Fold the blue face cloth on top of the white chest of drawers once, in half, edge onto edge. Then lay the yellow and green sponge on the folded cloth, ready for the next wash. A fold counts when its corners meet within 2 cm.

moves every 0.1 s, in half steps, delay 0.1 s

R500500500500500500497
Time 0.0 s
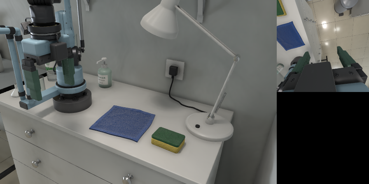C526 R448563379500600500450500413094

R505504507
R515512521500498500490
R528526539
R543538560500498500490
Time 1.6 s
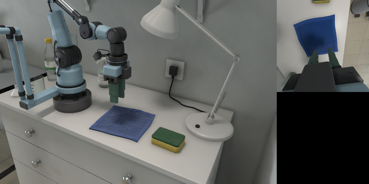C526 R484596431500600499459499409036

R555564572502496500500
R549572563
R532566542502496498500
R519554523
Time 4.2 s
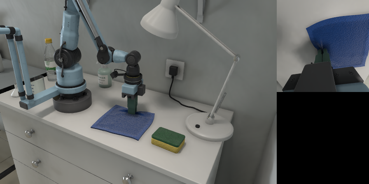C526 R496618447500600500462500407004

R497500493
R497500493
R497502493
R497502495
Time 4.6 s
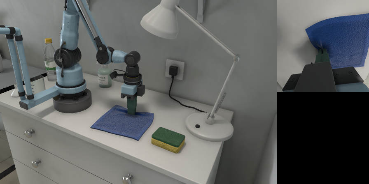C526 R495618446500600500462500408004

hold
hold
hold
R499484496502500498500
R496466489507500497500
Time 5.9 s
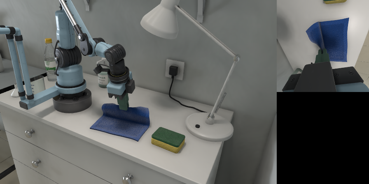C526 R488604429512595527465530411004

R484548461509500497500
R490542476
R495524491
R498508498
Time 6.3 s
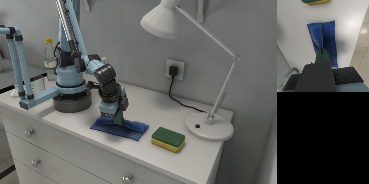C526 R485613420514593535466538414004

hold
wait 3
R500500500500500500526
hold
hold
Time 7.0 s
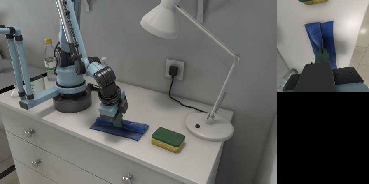C526 R484614419514593534465537414004

hold
hold
hold
hold
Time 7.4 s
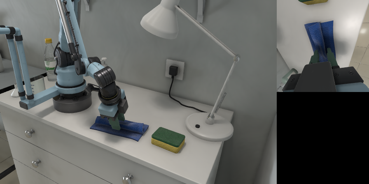C526 R484614419514593534466537414030

R498502498493500503500
R497504493483500507500
R494508485472500510500
R489510478468500513500
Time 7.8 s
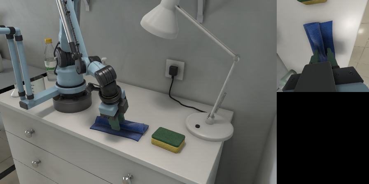C526 R484614419512595529465532412030

R485504467476500510500
R483496457487500506500
R484474459495502503500
R494446473496502501515
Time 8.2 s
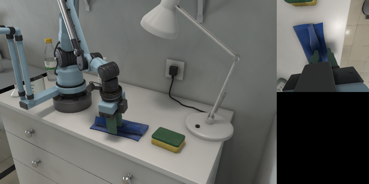C526 R482615412506599513463514408030

R528440480495506503500
R568450481493508503531
R599470478493510505500
R611486479493510503530
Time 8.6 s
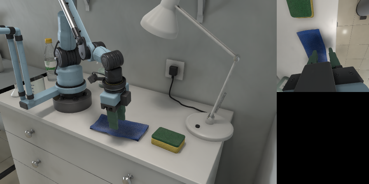C526 R487604407504599510460511409046

R615496480493510503500
R615498480491510503515
R611506479491508503500
R602514482493508503503
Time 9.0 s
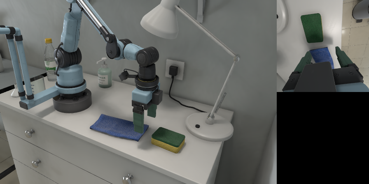C526 R510602403501600504453504412089

R575524486494508501500
R542532493
R515528496
hold
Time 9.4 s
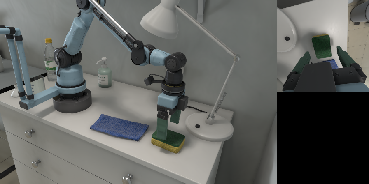C526 R526607401500600500449500414092

hold
hold
R498510500500502500500
R498520500500502500493
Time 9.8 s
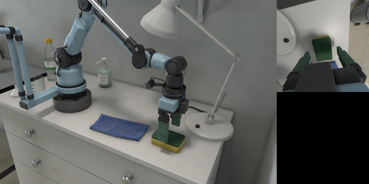C526 R526608401500600500449500414092

R498528500500502500500
R500530500500502500488
R500530500
R500526500
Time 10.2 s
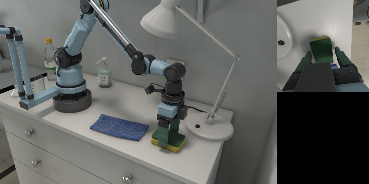C526 R526614400500600500447500415080

R500514500
hold
R500500500
R500500500500500500473
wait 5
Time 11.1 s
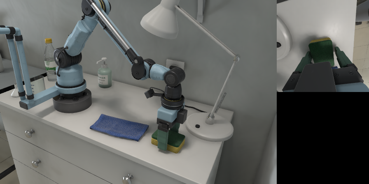C526 R526617400500600500447500415080

hold
hold
hold
R500500500500500500496
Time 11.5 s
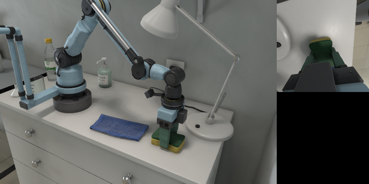C526 R526617400500600500447500415055

hold
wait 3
R500486500
R498468502500498500500
R485446508500494500500
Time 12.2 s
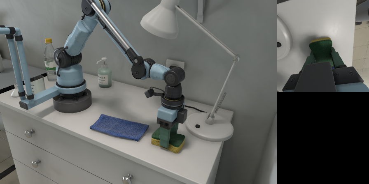C526 R526616400500600500447500415053

R469434515500492500500
R443446527500490500500
R421468538500488500500
R406488545500488500500
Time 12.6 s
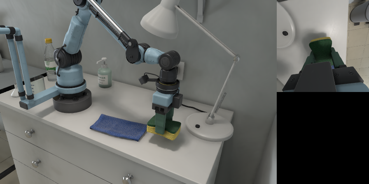C526 R520604403500600500452500412053

R403496547500488502500
R403502547500488502500
R407506546500488502500
R418520541502490500500
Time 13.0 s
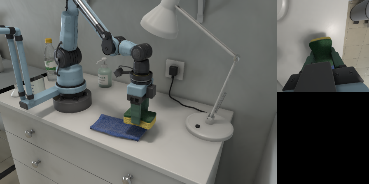C526 R500603412500600499460500409053

R434534532502492500500
R458540520
R480538509500496502500
R493532503
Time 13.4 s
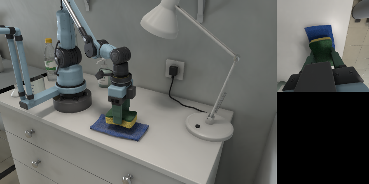C526 R486609419501600500465500406053

R498526502
R500514500
hold
hold
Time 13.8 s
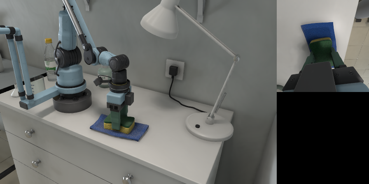C526 R485614419500600500466500406053

R500500500500500500531
hold
hold
hold
hold
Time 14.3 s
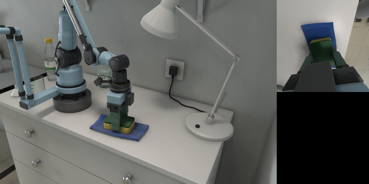C526 R485614419500600500466500406067

hold
R500498500
R500484500
R500466500
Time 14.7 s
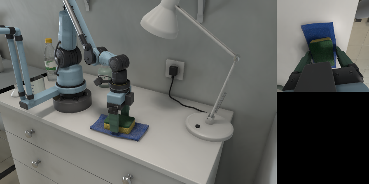C526 R485614419500600500466500406084

R500440500
R500420500500500500507
R500408500
R500408500500500500510
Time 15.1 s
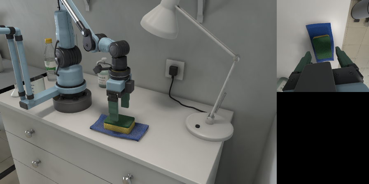C526 R485600419500600500466500406084

R500428500
R500452500
R500474500
hold
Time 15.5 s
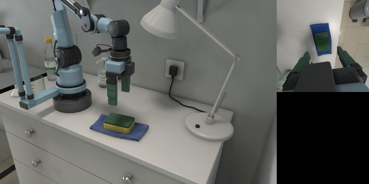C526 R485587419500600500466500406094

hold
hold
hold
hold
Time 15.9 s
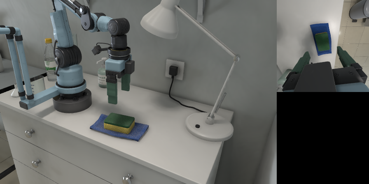C526 R485586419500600500466500406094

hold
hold
hold
hold
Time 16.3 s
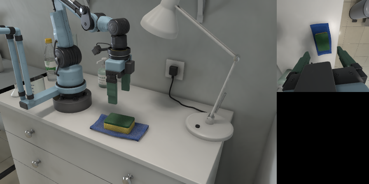C526 R485586419500600500466500406094

done
